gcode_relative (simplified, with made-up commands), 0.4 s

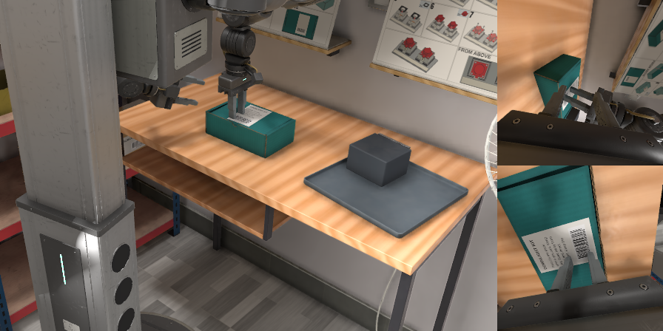R 478 -65 882, 4 -1 -100, -98 21 -4, 28. L 430 40 935, 79 -51 -34, 29 -19 94, 51. Base. Camera -852 -721 1584, 78 36 -51, 44 -90 5

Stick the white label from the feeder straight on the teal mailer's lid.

T1 G91 G1 X44.2 Y-7.1 Z8.0
